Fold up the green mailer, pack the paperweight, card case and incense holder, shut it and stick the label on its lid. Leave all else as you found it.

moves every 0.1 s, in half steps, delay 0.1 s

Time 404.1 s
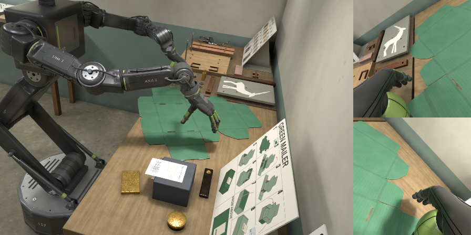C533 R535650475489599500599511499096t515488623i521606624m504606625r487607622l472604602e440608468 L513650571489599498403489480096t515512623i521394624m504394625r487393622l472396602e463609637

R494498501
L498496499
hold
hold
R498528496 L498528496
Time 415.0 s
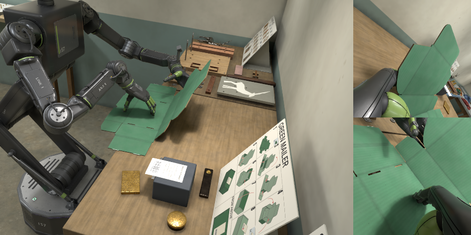C533 R474667518495600498598506520096t516488623i521606624m504604625r487607622l472604602e413642453 L510645547457511411410490542096t515512623i522396625m504394626r487393622l472396602e444643639

Rm500506501 L428498517506506475500
L429504515506502472500
Rm500507500 L433514513501500471500i499505501
L442524512496500468500i499505501
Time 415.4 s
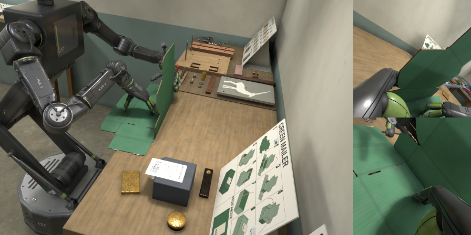C533 R474667518495600498598506520096t516488623i521606624m504605626r487607622l472604602e413642453 L495646551459523412411508544096t515512623i521399626m504394626r487393622l472396602e433644649

L442534512494500468500i499506501
Rm501507500 L439544512488500472500i499504501
L456536510490500483500
L480522503i500497500
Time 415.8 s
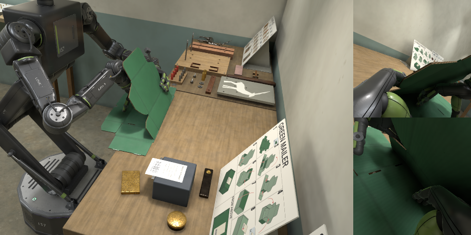C533 R474667518495600498598505520096t516488623i521606624m504607625r488607622l472604602e413642453 L484652553464526410415530543096t515512623i521402626m504394626r488393622l473394601e421651649

L513506492504500515500i500497499
L542490486509500532500i500496499l498503502
Rm500505501 L561482485512498538500i501495499l497503502e574452507
L565478486514496538500e575448503
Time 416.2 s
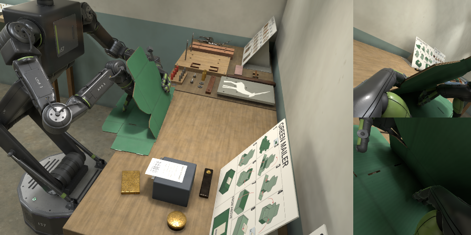C533 R474667518495600498598505520096t516488623i521606624m504607625r488607622l472604602e413642453 L490649552460527413412515545096t515512623i521397625m504394626r488393622l472396602e429646650

Rm500505501 L559486487513492537500e560456497
L554496487512486534500i500498499l500501501
L551504495514484532500
L548506503514484532500i500497499l501499499
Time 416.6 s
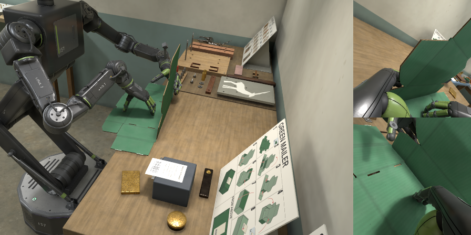C533 R474667518495600498598506520096t516488623i521606624m504606626r488607622l472604602e413642453 L500648549460526412409491539096t515512623i521397625m504394626r488393622l471397603e438639649

Rm499505501 L545508510512484531500
L541512515510482530500i500497499
Rm499505500 L528510513507486520500
L514502505504494508500
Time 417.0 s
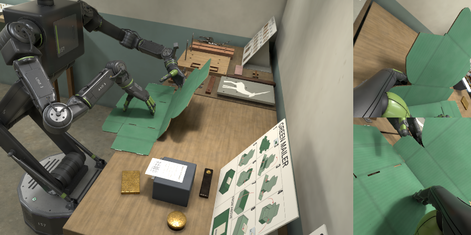C533 R474667518495600498598505520096t516488623i521606624m504606626r488607622l472604602e413642453 L509650552465524410410467526096t515512623i521394624m504394626r488393622l472399604e444633649

Li500501500
hold
hold
Ll500498499
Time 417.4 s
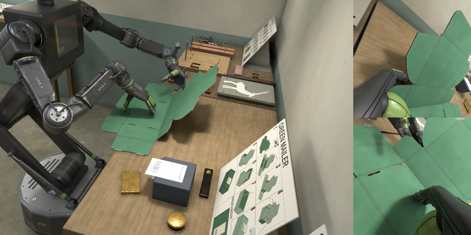C533 R474667518495600498598506520096t516488623i521606624m504606625r488607622l472604602e413642453 L510650552465525410410465525096t515512623i521395624m504394626r488393622l472399604e445632649

L501502498
Ll499497498
L502502497
hold
L501500498l500498499
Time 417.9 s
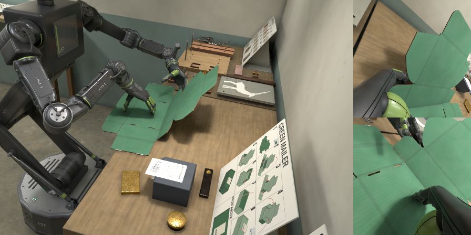C533 R474667518495600498598506520096t516488623i521606624m504606625r488607622l472604602e413642453 L511651552465525410410465525096t515512623i521395624m504394626r488393622l472398604e445632649

Rm500506500 Ll500498499
Ll500497498
hold
hold
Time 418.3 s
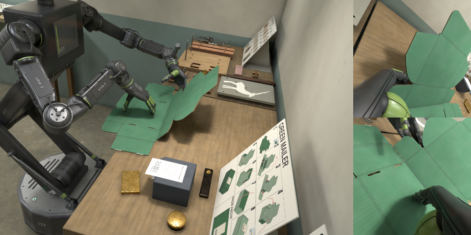C533 R474667518495600498598506520096t516488623i521606624m504606625r488607622l472604602e413642453 L511651552465525410410465525096t515512623i521394624m504394626r488393622l472397603e445632649

Ll499498499
hold
hold
hold
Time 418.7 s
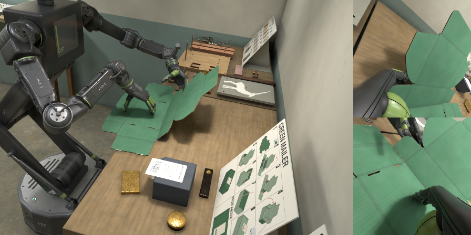C533 R474667518495600498598506520096t516488623i521606624m504607625r488607622l472604602e413642453 L511651552465525410410465525096t515512623i521394624m504394626r488393622l472396603e445632649

L523490499493492502500
L543480499485482504500
L540476500484482501500
L523480499487488498500
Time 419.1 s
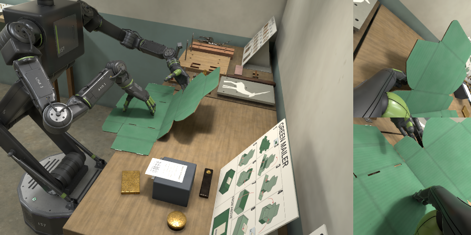C533 R474667518495600498598506520096t516488623i521606624m504607625r488607622l472604602e413642453 L516648552472518406408465520096t515512623i521394624m504394626r488393622l472396602e445634647

L492486501494502491500
L459490505503516485500
Rm499505499 L443492510510520483500i500501501
L445496514512516487500
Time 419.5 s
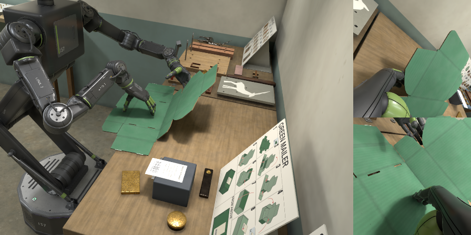C533 R474667518495600498598506520096t516488623i521606624m504606625r488607622l472604602e413642453 L512645553470519406407473525096t515512623i521394624m504394626r488393622l472396602e442634650

Rm499505500 L481510523512502504500i500501500
L522524528509488522500
R498520496 L532526528505484526500i500499500
L518520526505484524500
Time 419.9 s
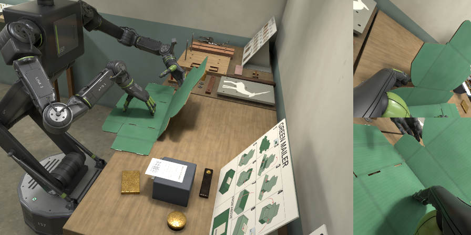C533 R474668518494600498598506520096t516488623i521606624m504607624r488607622l472604602e413642453 L509647558469524408408468523096t515512623i521396624m504394626r488393622l472396602e441631654

L482504521e484474533
Rm499505501 L449490515502498504500
L433490510
L429496505m500502500
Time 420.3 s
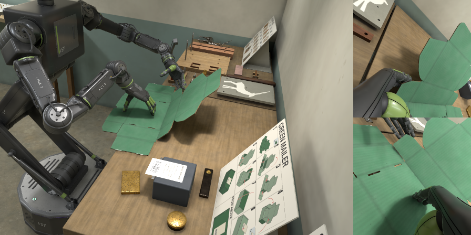C533 R474668518495600498598506521096t516488623i521606624m504607625r488607622l472604602e413642453 L505648563473523406411458515096t515512623i522394624m504392625r488393622l472396602e436625662

Rm499505501 L432504485
L443502463i499501500m500502500
Rm500504501 L463504443m500502500
L484504431
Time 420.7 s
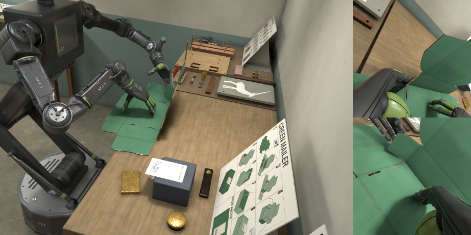C533 R474667518495600498598506521096t516488623i521606624m503607625r488607622l472604602e412642453 L491649559473523406411457515096t515512623i521394624m504394625r488393622l472396602e433623665

R500522497m500504501 L496506425
R500522497 L506508425m500499500
Rm500504501 L518514429500500500500
L526518437i500501501
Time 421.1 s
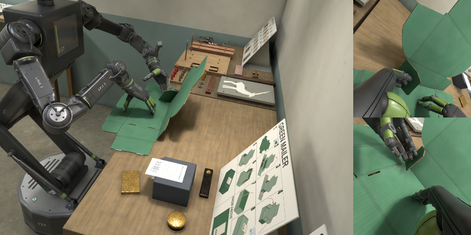C533 R474667518495600498598505520096t516488623i521606624m504607625r488607622l472604602e413642453 L490650544473523407411457515096t515512623i521394624m504394625r488393622l472396602e440631654

L518512461
Li500500501
hold
hold
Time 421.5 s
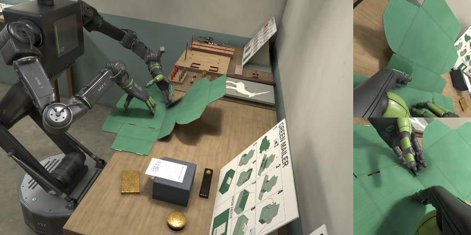C533 R474667518495600498598505520096t516488623i521606624m504606625r488607622l472604602e413642453 L493652537473523407411457515096t515512623i521394624m504394625r488394622l472396602e443633650

hold
hold
L503502500r500498500
L504502501
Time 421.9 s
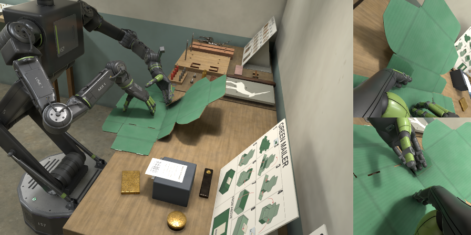C533 R474667518495600498598505520096t516488623i521606624m504606625r488607622l472604602e413642453 L493652537473523407411458515096t515512623i521396625m504394625r488394622l472396602e443633650

Lr500498499
hold
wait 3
Lr499498500
hold
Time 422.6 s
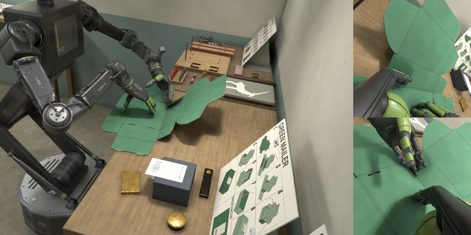C533 R474667518495600498598505520096t516488623i521606624m504606625r488607622l472604602e413642453 L493652538473523407411458515096t515512623i521396625m504394625r488393621l472396602e443633650

Le492516494
Le481536486
L501502498e475546479
Le473548475
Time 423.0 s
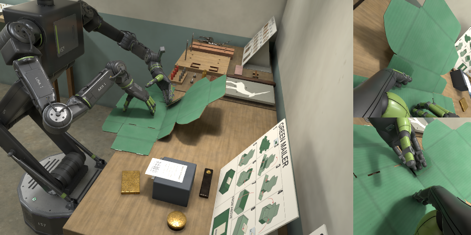C533 R474667518495600498598505520096t516488623i521606624m504606625r488607622l472604602e412642453 L493652538473523407411458515096t515512623i521396625m504394625r487392622l472396602e439639648

L501502498e473550473
Lr500500499e472548467
L501502498e472548464
Rm500504500 L501502498500500503500e473542463
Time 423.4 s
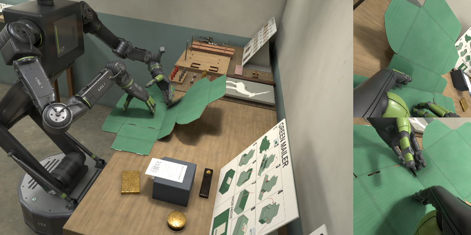C533 R474667518495600498598505520096t516488623i521606624m504607625r488607622l472604602e413642453 L493652537473523407411458515096t515512623i521396625m504394625r487393621l472396602e433650641

Le483526475
L503500500500500500500r500499500
hold
hold
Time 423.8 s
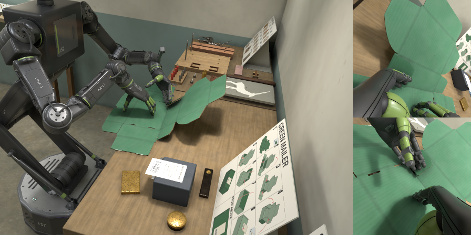C533 R474668518495600498598505520096t516488623i521606624m504607625r488607622l472604602e412642453 L493652538473523407411458515096t515512623i521396625m504394625r487393621l472396602e431653638

hold
Rm500503501 Lr500499500
L497498510
L485488548
L474480583501500498500
Rm499503501 L478480601502502497500
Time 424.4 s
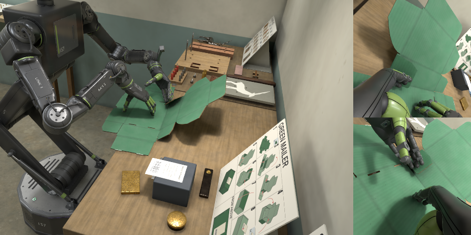C533 R474668518495600498598505520096t516488623i521606624m505607625r488607622l472604602e413642453 L492651542473523407411457515096t515512623i521396625m504394625r487393621l472396602e429652642

L487484602504506495500
L493488601504508491500r500501500
L483492597504510491500
Rm500503502 L454504580500508493500
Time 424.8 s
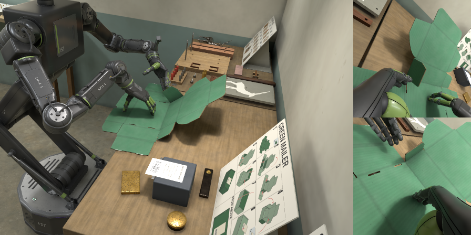C533 R474668518495600498598505520096t516488623i521606624m504607625r488607622l472604602e412642453 L487648567471528408409462517096t515512623i521396625m504394625r487393621l472396602e417640663

L427512563496506492500e405478545
L414516556494506491500e392490530
L413518555496506492500e385496515
L413520555496506492500
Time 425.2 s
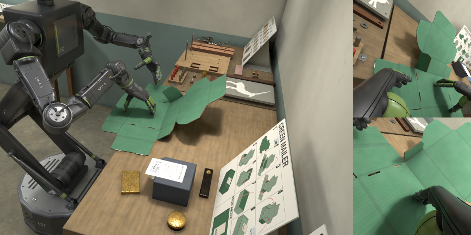C533 R474667518495600498598505520096t516488623i521606624m504606626r488607622l472604602e413642453 L473650581469528409408468521096t515512623i521396625m504394625r487393621l472396602e401636669

L421526551493504492500
Rm500503500 L440552535487500498500
L461578519480496503500
L477598508475494507500
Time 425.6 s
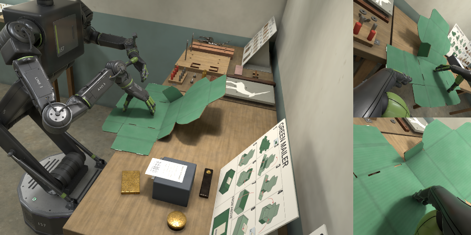C533 R474667518495600498598505520096t516488623i521606624m504607625r488607622l472604602e412642453 L456659592470522407407474525096t515512623i521396625m504394625r487393621l472396602e373642662

L492594497477492508500
Rm500502501 L518556489485492504500
L542518486493492502500
L551502488499494502500
